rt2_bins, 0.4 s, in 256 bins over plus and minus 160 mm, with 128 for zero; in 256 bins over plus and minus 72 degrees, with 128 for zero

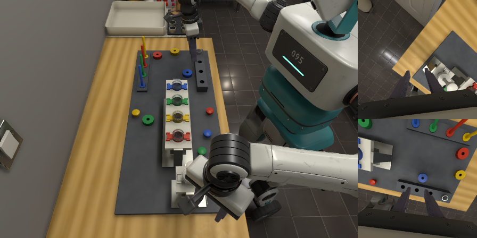R 315 -364 144, -14 4 -99, -25 -97 -1, 46. L 548 268 195, 0 0 -100, 47 -88 0, 50. Base. Camera 691 401 777, -23 -57 -79, -93 36 2

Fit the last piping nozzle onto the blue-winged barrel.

0 85 69 105 128 129 122 164 128 128 128 128 128 128 155 128 128 128
